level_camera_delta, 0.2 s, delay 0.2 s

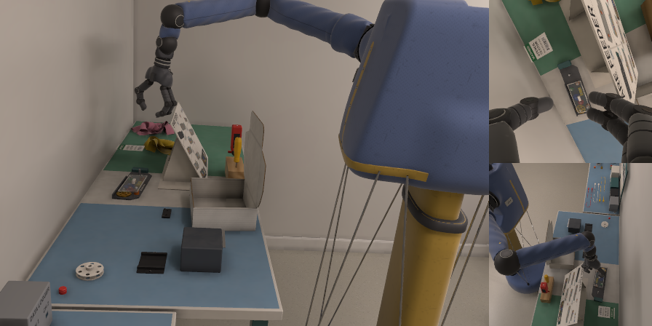R -327 378 1668, -20 98 3, 89 19 -41, 57, tips 0 -40 165, 15 39 167, -15 39 166. Camera 666, 3 32 95, 100 -8 0

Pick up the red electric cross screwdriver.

R585467542507486505499t500500499i500500500m500500500
